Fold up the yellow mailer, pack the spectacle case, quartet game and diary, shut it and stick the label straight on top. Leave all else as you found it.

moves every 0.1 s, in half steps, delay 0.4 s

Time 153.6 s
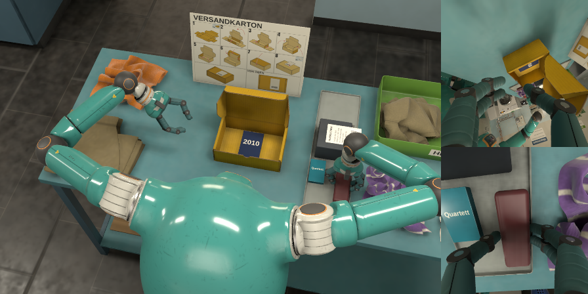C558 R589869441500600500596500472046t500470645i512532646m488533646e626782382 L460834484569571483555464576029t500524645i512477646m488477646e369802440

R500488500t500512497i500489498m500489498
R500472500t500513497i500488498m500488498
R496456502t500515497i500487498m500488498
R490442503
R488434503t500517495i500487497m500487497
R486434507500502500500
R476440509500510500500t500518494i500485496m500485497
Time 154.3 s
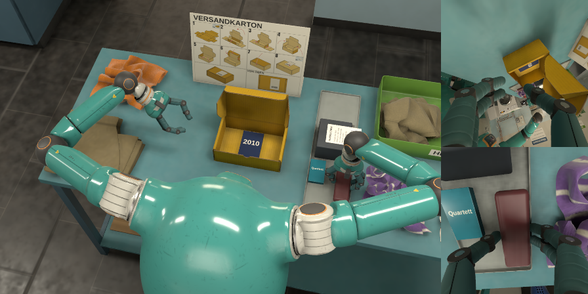C558 R589866441500600500596500472045t500470645i512532646m488532646e626780382 L460834484569571483555464576029t500524645i512477646m488477646e369802440

R463454516500522500500
R441474526498540501500t500520494i500484496m500484497
R424492532498556501500e478518575
R417500535500564500500t500521493i500483496m500483496
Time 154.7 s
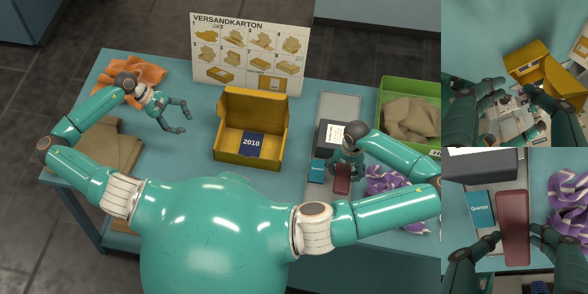C558 R587853442500600500596500472044t500470645i512531647m488532646e626775381 L460834484569571483555464576029t500524645i512477646m488477646e369802440

R417500535500566500500
R417498535500566500500
R415500536500566500500
R415500536500566500500
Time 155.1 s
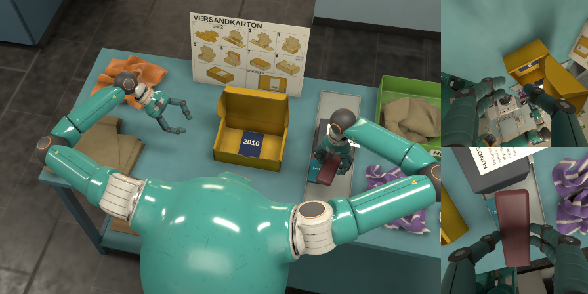C558 R575846447500600500584500445044t500470645i512531647m488532646e624776391 L460834484569571483555464576029t500524645i512477646m488477646e369802440

R415500536500566500500
R417500535500566500500
R419500535500564500500
R426500531500558500500
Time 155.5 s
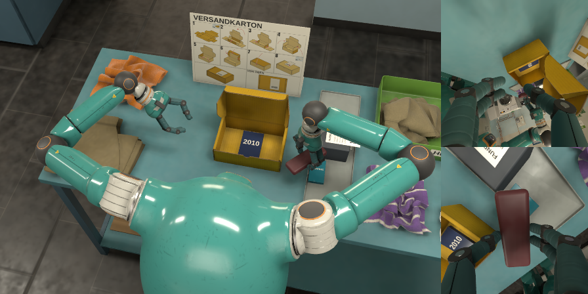C558 R556846455500600500547500412044t500470645i512531647m488532646e615782409 L460834484569571484555464576029t500524645i512477646m488477646e369802440

R437498526500548500500
R465500515500528500500
R489500505501510502500
hold
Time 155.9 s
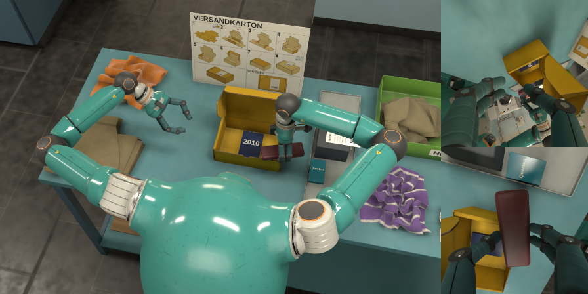C558 R538846463500600500499500400044t500470645i512531647m488532646e602786424 L460834484569571483555464576029t500524645i512477646m488477646e369802440

hold
R481506525500500500500
R458514551500502500500
R444522567502504499500
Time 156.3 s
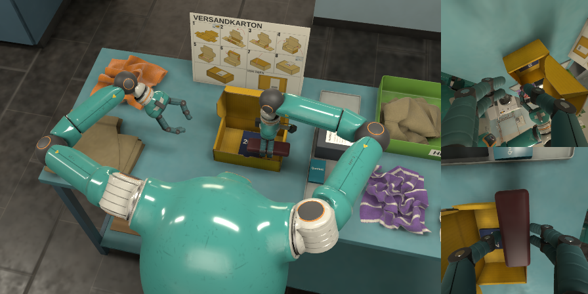C558 R529846467500600500476500403044t500470645i512531647m488532646e595787430 L460834484569571483555464576029t500524645i512477646m488477646e369802440

R443532570502504499500
R459556549
R479578526
R495570509
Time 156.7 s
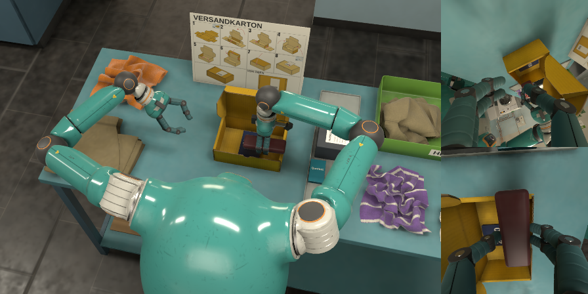C558 R525848472499600500475500403044t500470645i512531647m488532646e589788434 L460834484569571484555464576029t500524645i512477646m488477646e369802440

R501544502
R500524500
R500514500500502500500
R500508500
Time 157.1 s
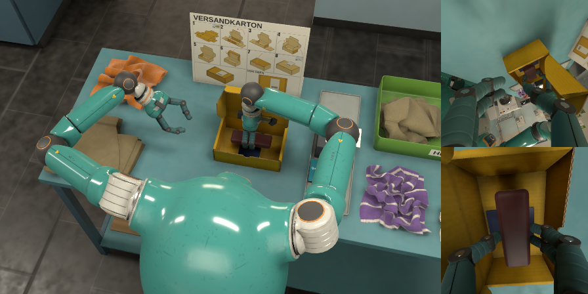C558 R515860483500600500474500404044t500470645i512531647m488532646e576795439 L460834484569571483555464576029t500524645i512477646m488477646e369802440

hold
hold
R500502500
R500504500
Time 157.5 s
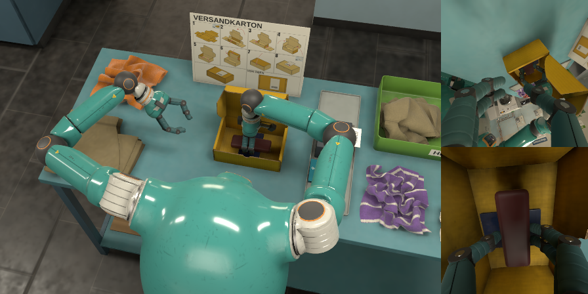C558 R515867483500600500473500404044t500470645i512531647m488532646e575798439 L460834484569571484555464576029t500524645i512477646m488477646e369802440

R500506500
hold
hold
R500500500
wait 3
R500500500
hold
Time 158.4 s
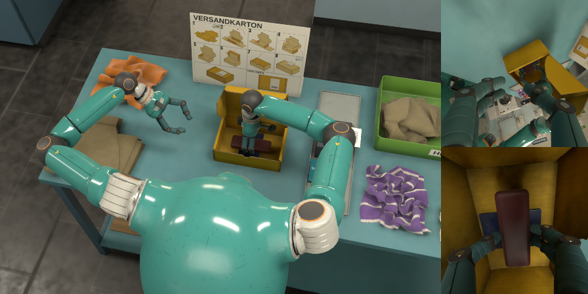C558 R515867483500600500473500404044t500470645i512531647m488532646e575798439 L460834484569571483555465576029t500524645i512477646m488477646e369802440

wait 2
Rt500515496i500487497m500488497
R500504500t500504499i500496499m500496499
Rt500499500i500501500m500501500
R499504498t500498500i500502500m500502500
Rt500497500i500503500m500503500
R500504500t500495500i500504500m500504500
Rt500492500i500506500m500506500
Ri500504500m500503500
Rt500496500
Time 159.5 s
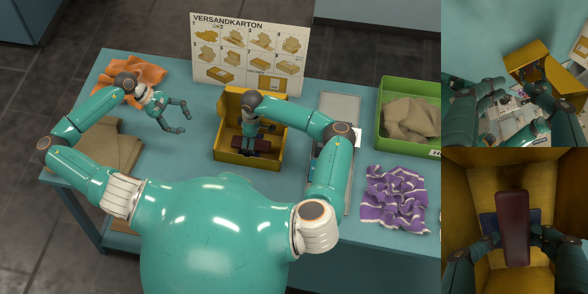C558 R515867483500600500473500404048t500468645i512533646m488534646e575798439 L460834484569571484555464576029t500524645i512477646m488477646e369802440

hold
hold
hold
R500494500
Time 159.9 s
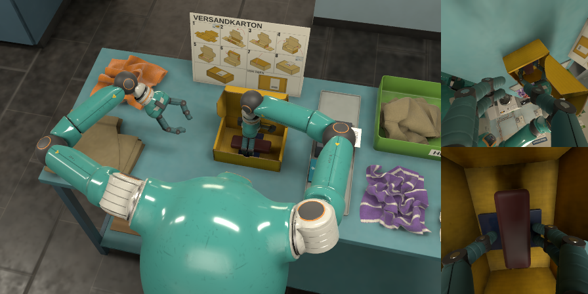C558 R515868483500600500473500404060t500461645i512538646m488539646e575799439 L460834484569571483555464576029t500524645i512477646m488477646e369802440

R500472500
R501448497
R508430489
R516420474
R534434450
R553456435
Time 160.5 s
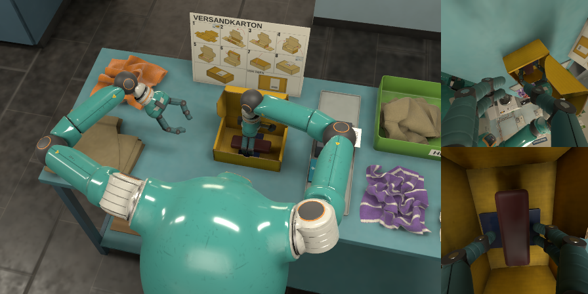C558 R515865483500600500473500404061t500460645i512538646m488539646e575797439 L460834484569571483555464576029t500524645i512477646m488477646e369802440

R577476439
R593488453
R599496461
R596496465497494499500
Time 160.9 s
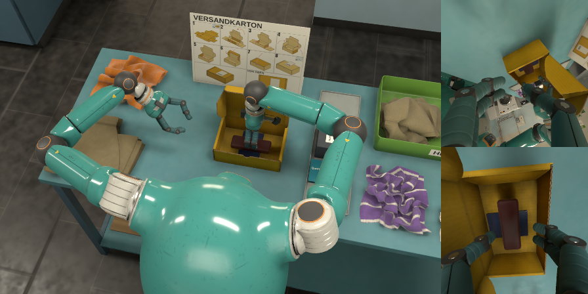C558 R519849477500600501473501404061t500460645i512538646m488539646e583789437 L460834484569571484555464576029t500524645i512477646m488477646e369802440

R580496468497474499500
R561498475500454500500
R546500480500438500500
R538500482500426500500
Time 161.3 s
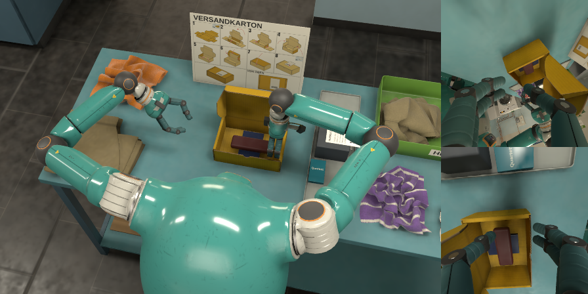C558 R538846466500600501473501404061t500460645i512538646m488539646e602786425 L460834484569571483555464576029t500524645i512477646m488477646e369802440

R536500483500422500500
R536500483500422500500
R536502483500422500500
R536502483500420500500e520484468
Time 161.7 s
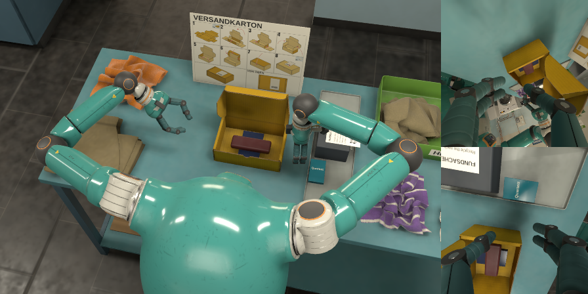C558 R553845460500600501504501400061t500460645i512538646m488539646e612784413 L460834484569571484555464576029t500524645i512477646m488477646e369802440

R536500483500420500500e517482467
R536500483502422499500e517486465
R532500483502430499500
R526502485500444500500
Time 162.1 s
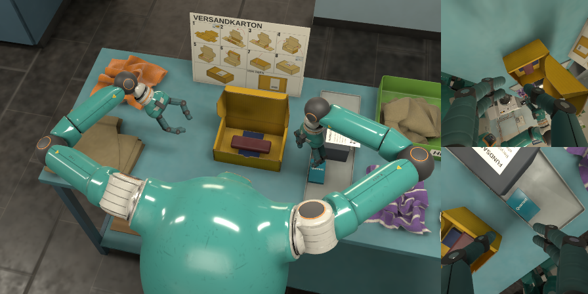C558 R561845456499600500559501420061t500460645i512538646m488539646e617782406 L460834484569571483555464576029t500524645i512477646m488477646e369802440

R514498493500468500500
hold
hold
R499506503
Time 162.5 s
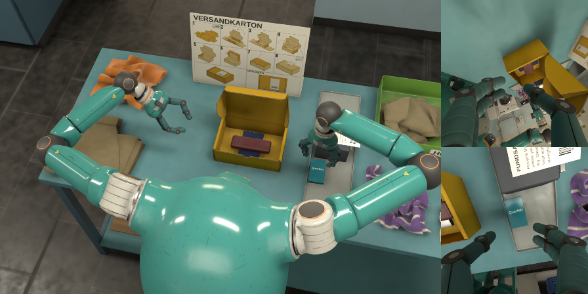C558 R569846452500600501594500465061t500460645i512538646m488539646e621779398 L460834484569571483555464576029t500524645i512477646m488477646e369802440

R499530507
R500558513
R502580517
R500584518
